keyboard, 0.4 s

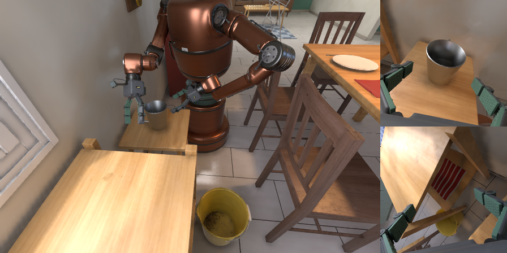R -251 514 589, 0 76 -65, -64 50 58, 138. L -112 615 877, -85 53 1, 1 0 100, 138. Camera 1282, -1 67 74, 100 1 0

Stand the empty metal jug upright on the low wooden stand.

L> d9 r11
